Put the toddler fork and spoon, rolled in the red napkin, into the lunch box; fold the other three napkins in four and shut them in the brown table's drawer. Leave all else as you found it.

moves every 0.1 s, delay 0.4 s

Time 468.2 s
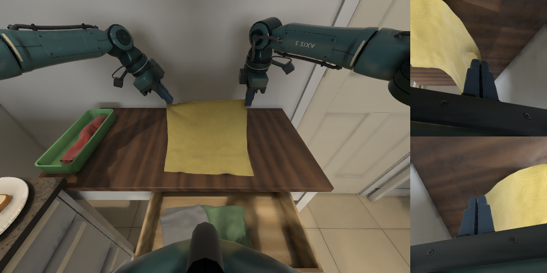C542 R537573377500599517499517401002e581520307 L471573377548586515500483599001e409519302 E500542

hold
hold
hold
B499500500
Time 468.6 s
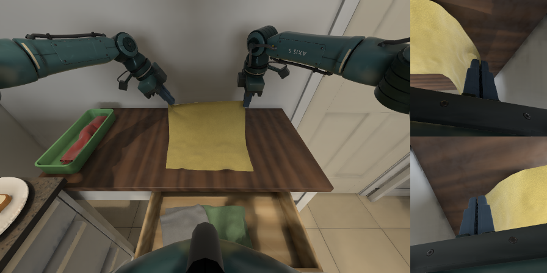C542 R537577381500598521499521402002e579522308 L471576381547586518500479598001e411521304 E500542

B492500500
B478500500
B463500500
B453500500
B453500501
B461500501
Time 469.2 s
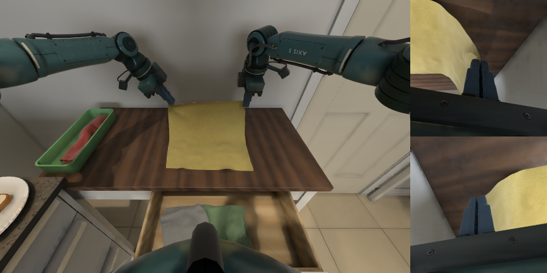C542 R537577381500598520499520402002e579522307 L471576381547586518500480598001e411521304 E500542

B476500500
hold
R501502503500500500500
hold
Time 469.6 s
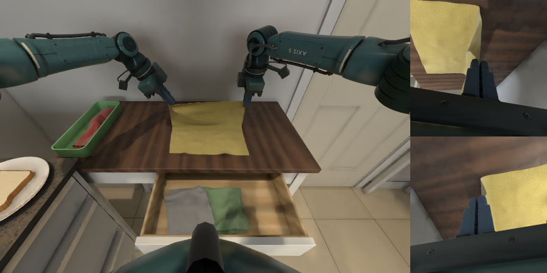C542 R537576381500598521499521402002e579522308 L471576381547586518500479598001e411521305 E500542

hold
hold
hold
hold
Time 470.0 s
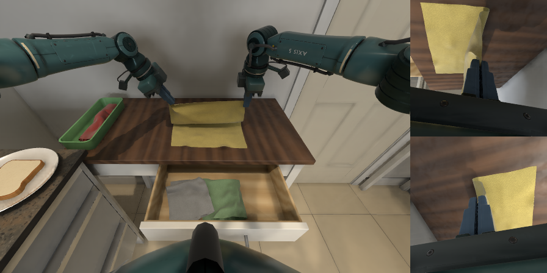C542 R537576381500598521499521402002e579522308 L471576381547586518500479598001e411521304 E500542

L500500500
hold
R500500500
hold
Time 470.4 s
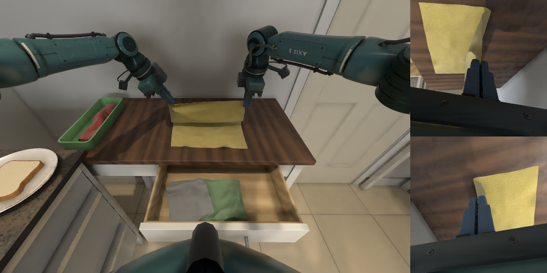C542 R537576381500598521499521402002e579522308 L471576381547586518500480598001e411521304 E500542

hold
hold
hold
R500503497506500500500 L500503498505500501500
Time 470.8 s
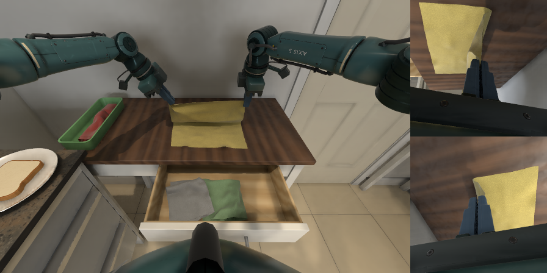C542 R537576381500598521499521402002e579522308 L471576381547586518500480598001e411521304 E500542

R500506494512500500500 L500506496510500502500
R501508490514500500500 L499508494511499501500
R501510488513500500500 L500510492511499501500
R500511487513500500500 L500512491511500502500
R500511487513500500500 L500511491511500502500
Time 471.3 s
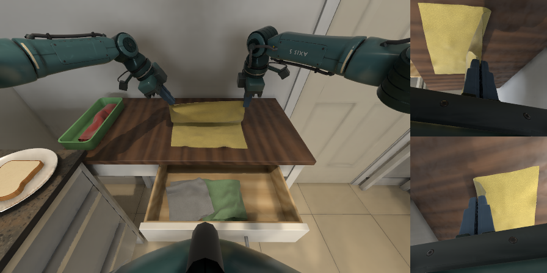C542 R537577381500597524499524403002e581522307 L471577381547586520500477597001e410521303 E500542

R500509488510499500500 L500510490509500501500
R500508489507500500500 L500510490506500501500
R500509490506500500500 L499509490505499501500
R501509491506500500500 L500510490505499501500e494499495
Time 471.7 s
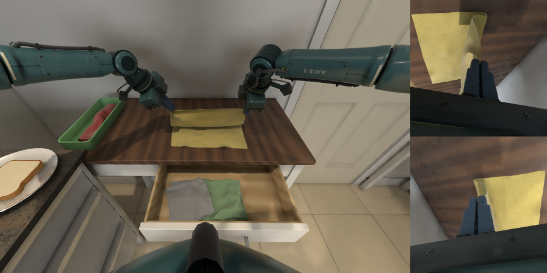C542 R537581376501590544499544410002e592521302 L471581378544582535500461592001e403519299 E500542

R501509490505500500500 L500509490505499501500e492504496
R500509490505500500500 L500510490505499501500e492507497
R500509491506500500500 L500510491505500501500e492508497
R500509491506500500500 L500510491505500501500e491512497
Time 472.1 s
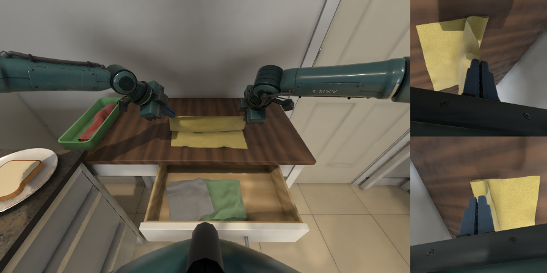C542 R537585371500583555500555417002e597522299 L471585373543579544500451587001e400516296 E500542

R500509491505500500500 L500510490504499501500e490516497
R500510491504500500500 L500511490504499501500e490519497
R500512491503500500500 L500512491504499501500e491521497
R500512492503500500500 L500513492503499502500e491523497
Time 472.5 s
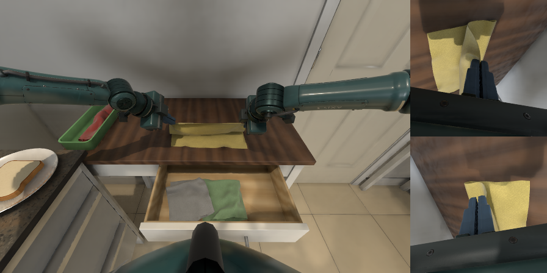C542 R537589367500578562500562422002e600524298 L471590369541575551500444583001e397519295 E500542

R500511492504500499500 L500513492503499502500e492524497
R500511492504500499500 L499512492504499501500e491523495
R500512492503500500500 L500511492e494521496
R500511492e501505500 L500510492e494515497
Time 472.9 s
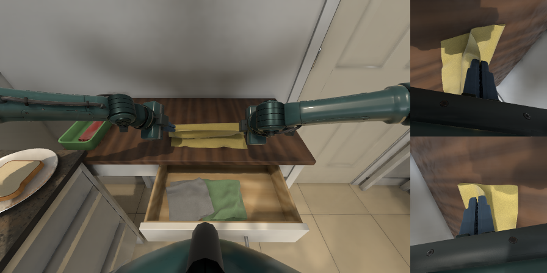C542 R537593363500574567499567426002e601527298 L471594365540573556500439579001e392527293 E500542

R501510493501500500500 L500510493501500500500e496512497
R500507494501500500500e501503500 L500508494e497511497
R500505496
hold
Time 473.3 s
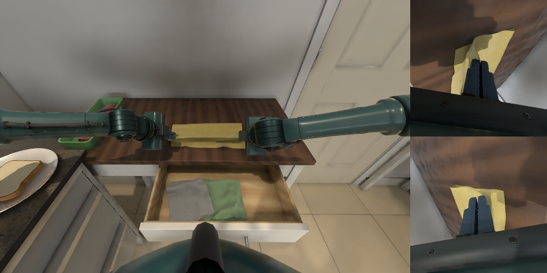C542 R537598360500571571500571429002e602530298 L471599361538571560500436576001e389537292 E500542

hold
hold
hold
hold
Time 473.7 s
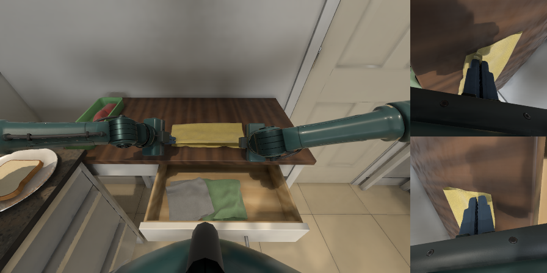C542 R537601357500570572500572430002e602532298 L471603359538570560500435576001e388541290 E500542

R500500501
hold
R500500501
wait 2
R501500499
R501500498 L500501501e498507498
R500501498 Le498508498
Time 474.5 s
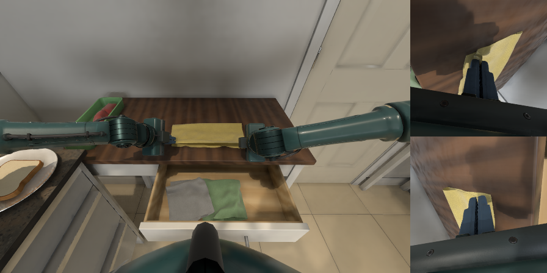C542 R537602357500570572500572430002e602532298 L471603359538570560500435576001e388541290 E500542

R500501498500500500510 L499501502501500501510
R500500498500500500505 L499500501501500501505e500507499
R500499499501500500505 L500499500500500500500e499508498
L500499500e500506499
R500499500 L500499500500500500509e498504498
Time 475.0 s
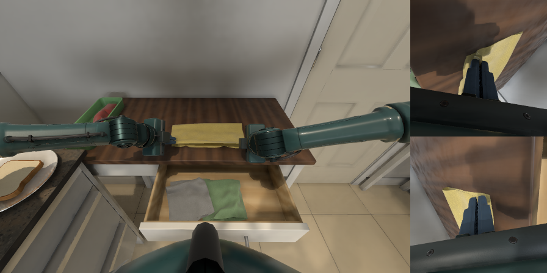C542 R537602357500570572500572430002e602532298 L471603359538570560500435576002e388543290 E500542

R500498500 L500498500e499507498
R500497500500500500504 L500497500500500500508e499506498
R500496499 L499496499e499504498
R500494497 L499495497e496502496
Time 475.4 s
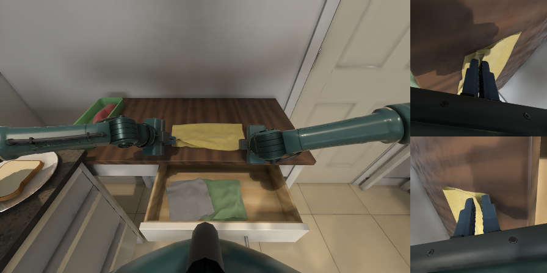C542 R537602356500569572500572431010e602532298 L471603359538570560500435576003e387545290 E500542

R500493496 L498493496
R500492495 L497492495
R500490494 L497490495
R500489492499500500500 L497490494500500500503
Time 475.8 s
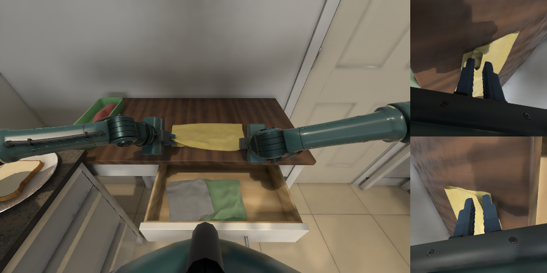C542 R537601356500569572500572431014e602531298 L471601359538570560501435576014e387548289 E500542

R503487488496500500500 L495488493498502503500
R506484484494500500500 L494487491495503506505
R510481480492500500500 L493485490494503508500
R513479478492500500500 L492485490494503508500
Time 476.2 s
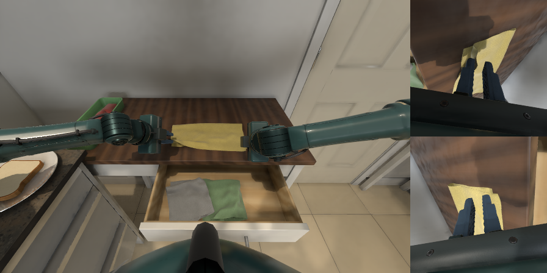C542 R537596353500569572500572431014e603530297 L470598357538570560501435576014e385547287 E500542

R514477477492500500500 L492484490494504508500
R515478477492501500500 L493484490493504508504
R516480478492501500500e515488478 L494485491493503508500
R517482480492500500500 L495487494494504507500
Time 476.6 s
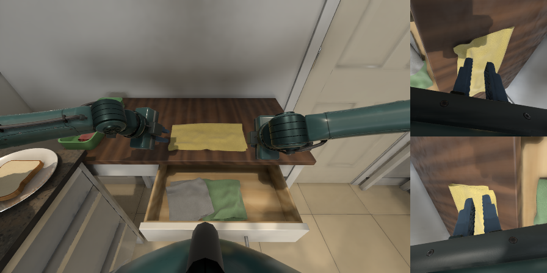C542 R540589346500576565500565424014e608525292 L467592353533577554509440580019e384542286 E500542

R519486484493500500500 L498489498496509507500
R521489488495500500500 L501490501497514507505e507489506
R524490490496500500500 L502491504497516507500
R525490490496500500500 L502492506497516507500
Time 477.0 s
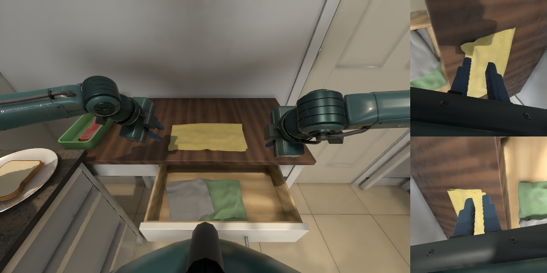C542 R547580336500583556499556417014e615519282 L464585349526586544521450584023e384536286 E500542

R527490490496500500500 L502493507497516507500
R529490490496500499500 L502492508497516507504
R530491490496500499500 L502492508497516507500
R531491490496500500500 L502492509498516507500
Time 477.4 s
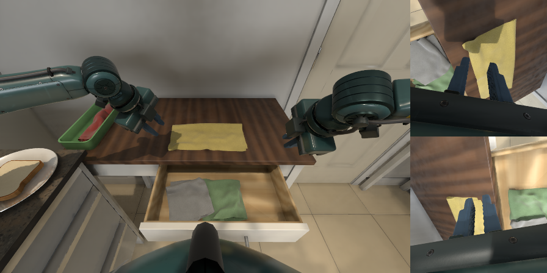C542 R557575330500587550499550413014e623520271 L464580350526590535543457580028e386531288 E500542

R531491490496501500500 L502492510498516507500
R531491491496501500500 L503493510497517507504
R531492492496500500500 L502493510497516507500
R530493492496500500500 L502494510497516507503
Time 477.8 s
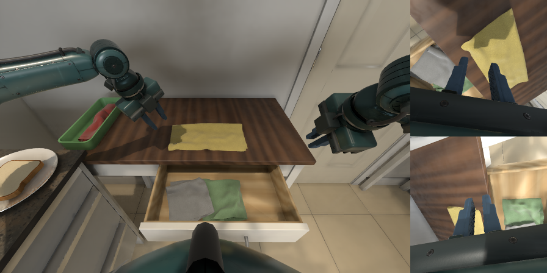C542 R569570326500590544500544410014e629525259 L465577353523594524565466568032e392529293 E500542

R529493492496500499500 L502494510498516507500e519492511
R527494492496500499500 L501494510498516507500e519492510
R525494492495500500500 L501494509497516507500e520495510
R524494493496500500500 L501495509497516507504e520496509
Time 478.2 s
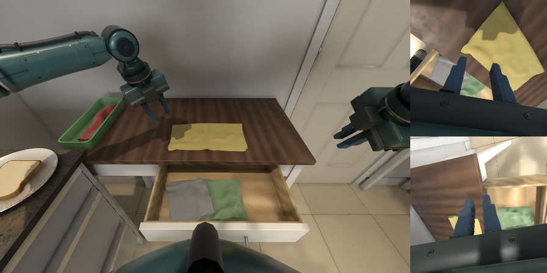C542 R583567322500592539499539408014e633532248 L466574357518597515583477551039e399527298 E500542

R522495495496501500500 L501496508498516507500e519495508
R519496495496501500500 L500496506498516507500
R515496495496500500500 L500497505497516507500
R511497496496500500500 L500498504497515507500
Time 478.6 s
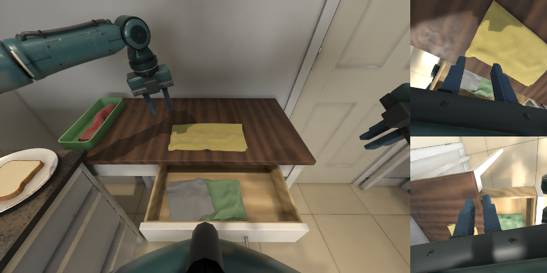C542 R595564318500594533500533406014e634536241 L467572361511599507595487529043e407525303 E500542

R506499498 L500499502498510504500
L499499501500503501503
hold
R500500500
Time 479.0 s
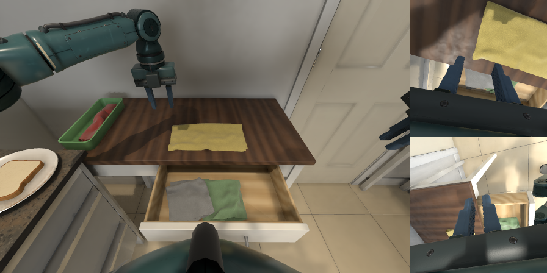C542 R602562316499596528499528404014e635538239 L467570364502600501600498505043e416523306 E500542

hold
hold
hold
B500498500
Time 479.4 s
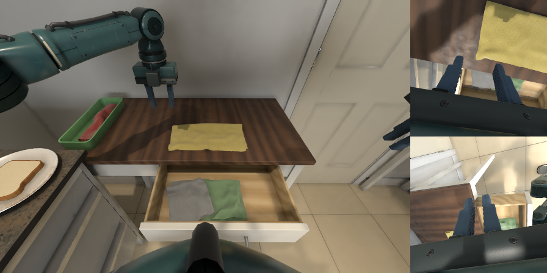C542 R603562316500596527499527404014e635538239 L467570364500600501600500499046e418523307 E500542

B500494500
B500488500
B500481500
B500475500
B500471500
B500468499
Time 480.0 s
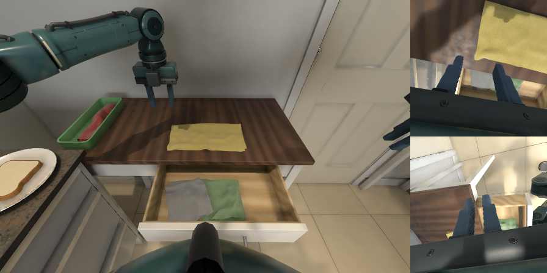C542 R603562316500596527499527404014e634538239 L467570364500600501600500500046e417523307 E500542

B500467499
B500466500
B500467500
B500469500
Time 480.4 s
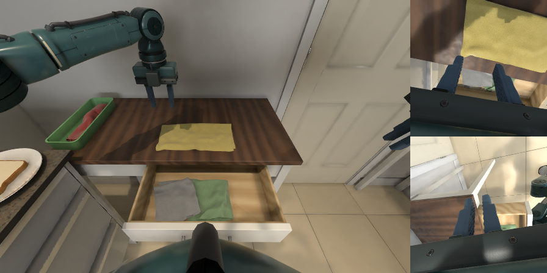C542 R603562316500596527499527404014e633538239 L467570364500600501600500500046e416523307 E500542

B500473500
B500478500
B500483500
B500489500
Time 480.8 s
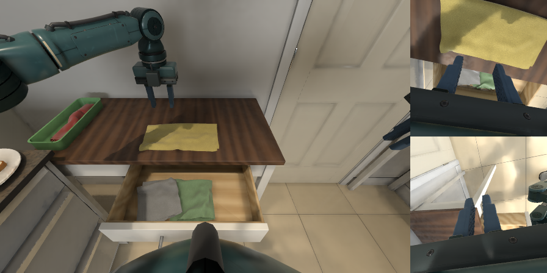C542 R603562316500596527499527404014e633538239 L466570364500600501600500500046e416523307 E500542

hold
hold
hold
hold
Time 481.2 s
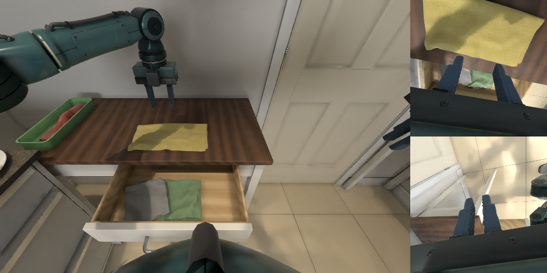C542 R603562316500596527499527404014e634538239 L466570364500600501600500500046e417523307 E500542

hold
hold
hold
L500507501
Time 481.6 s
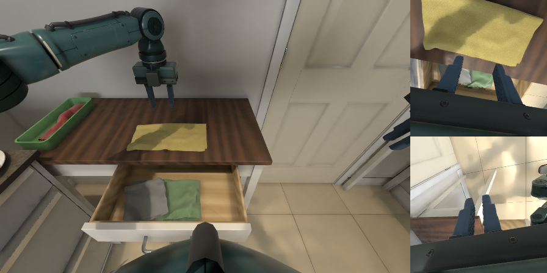C542 R603562316500596527499527404014e635538239 L467570364500600501600500500046e418523307 E500542

L500515502
L499522504
L499527505
L499531505
L499533505
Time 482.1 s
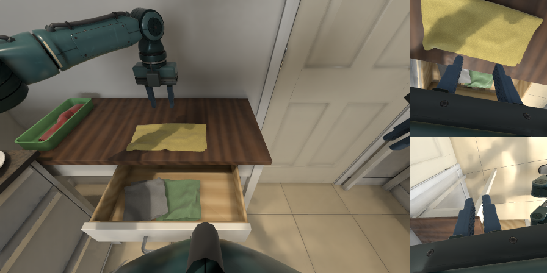C542 R603562316500596527499527404014e635538239 L467571365500600501600500500046e418523307 E500542

L499533505
L499533505e503512502
L499529504
L499524504500500500500
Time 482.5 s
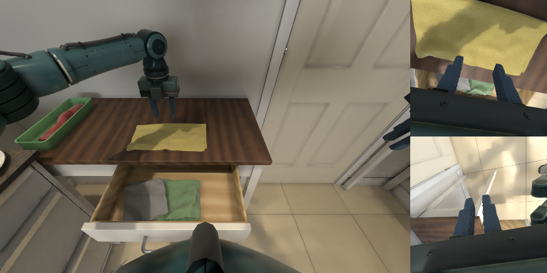C542 R603562316500596527499527404014e635538239 L466582366500600501600500500046e418529308 E500542

L500519502
L500515501
L500512501500500500500
L500511501
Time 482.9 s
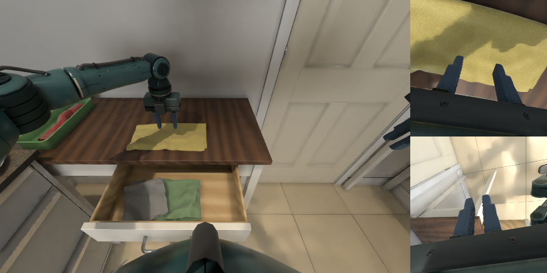C542 R603562316500596526499526404014e635538239 L466596368500600500600500500046e419535309 E500542

L500508501
L500506501
L500504500
hold
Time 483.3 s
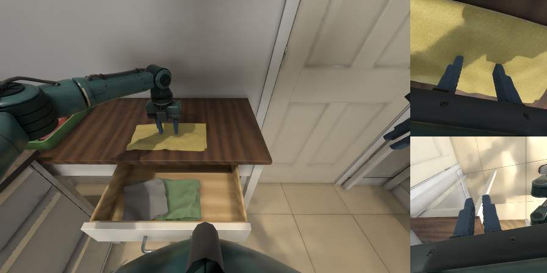C542 R603561316500596527499527404014e635538239 L466603369500600500600500500046e420539310 E500542

hold
hold
L500500500
L500502500
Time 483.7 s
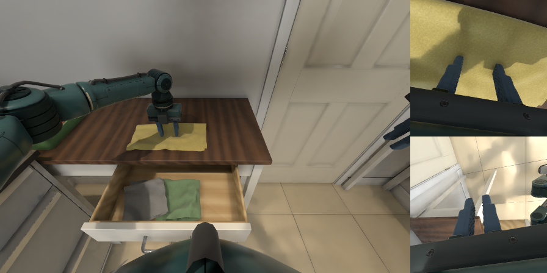C542 R603562316500596527499527404014e635538239 L466606369500600500600500500046e421540310 E500542

L500504500
L500505500
L500504500500500500497
L500505500
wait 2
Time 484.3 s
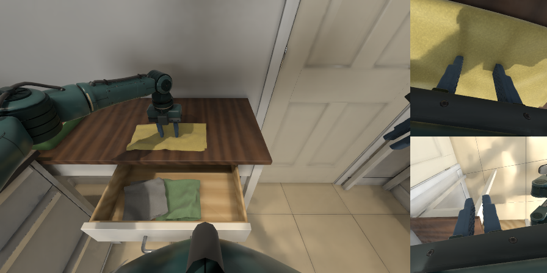C542 R603562316500596527499527404014e635538239 L466607369500600500600500500046e421541310 E500542

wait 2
L500505500500500500497
L500505500500500500496
L499505500500500500490
hold
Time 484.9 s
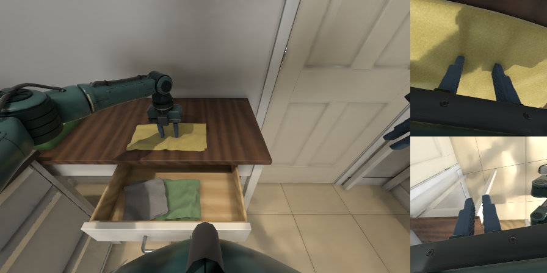C542 R603562316500596527499527404014e634538239 L466607370500600500600500500044e421541310 E500542

L499505500500500500506
hold
hold
hold
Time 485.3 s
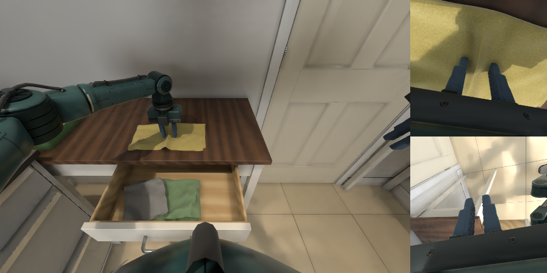C542 R603562316500596527499527404014e634538239 L466607370500600500600500500032e420541310 E500542

L500505500499500501496
hold
L499505500500500500500
hold
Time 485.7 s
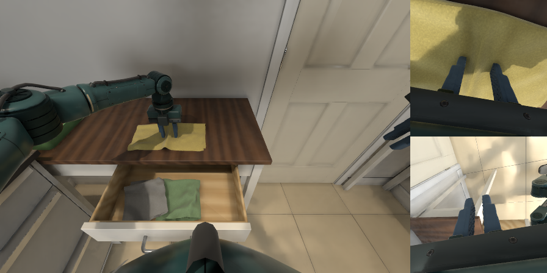C542 R603562316500596527499527404014e634538239 L466607370500600501600500500038e420541310 E500542

L499506500500500500496
L499505500
hold
hold
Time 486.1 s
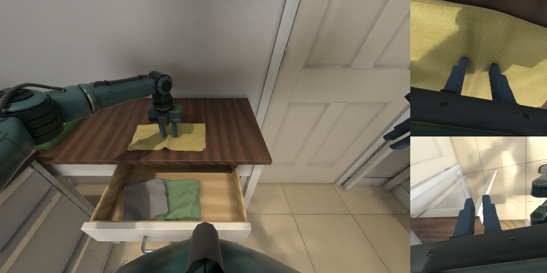C542 R603562316500596527499527404014e634538239 L466607370500600500600500500034e421541310 E500542

L499505500500500500496
hold
hold
hold
L499506500499500501496
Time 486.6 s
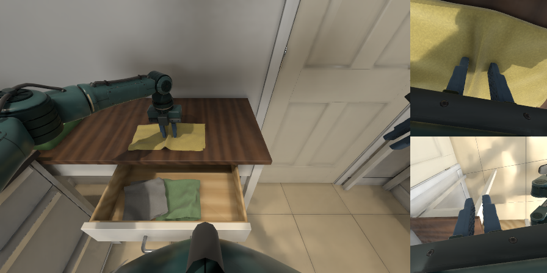C542 R603562316500596527499527404014e634538239 L466607370500600500600500500027e421541310 E500542

hold
L500505499500500500500
hold
L500505500500500500496
hold
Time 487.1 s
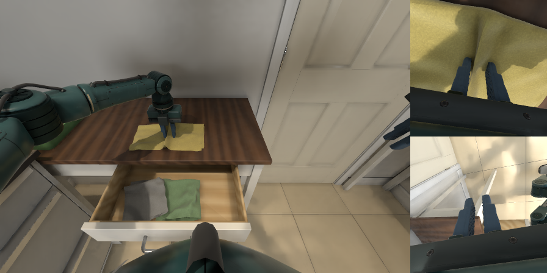C542 R603561316500596527499527404014e635538239 L466607370500600500600500500023e421541310 E500542

hold
hold
L499506499500500500496
hold
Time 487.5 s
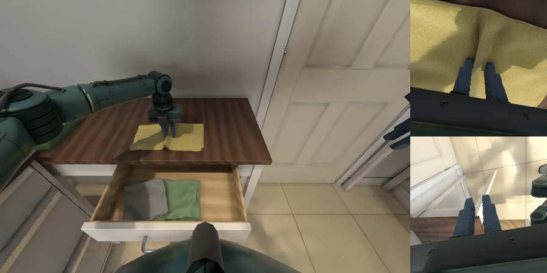C542 R603561316500596527499527404014e635538239 L466607370500600500600500500019e421541310 E500542

L499505500
hold
L500505500499500501496
hold
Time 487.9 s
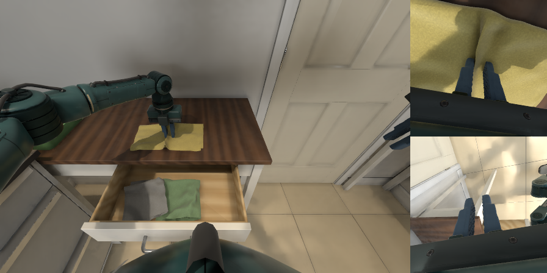C542 R603562316500596527499527404014e634538239 L466607370501600501600499500016e420541310 E500542

L499506499
hold
L499505500500500500496
hold
hold
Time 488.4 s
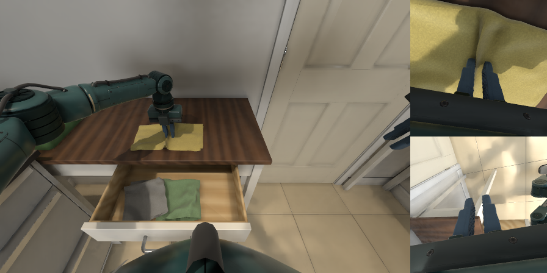C542 R603561316500596527499527404014e634538239 L466607370500600500600500500013e421541310 E500542

L499506499
L499506499499500500497
L499505499
hold
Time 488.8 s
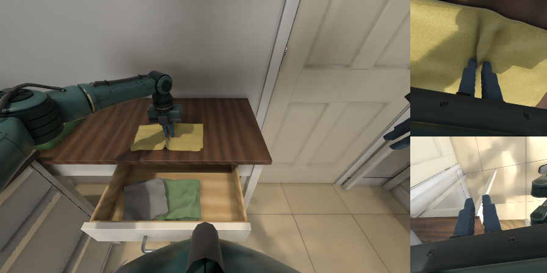C542 R603561316500596527499527404014e634538239 L466607370500600500600500500010e421541310 E500542

hold
L499506499500500501497
hold
L499506499
hold
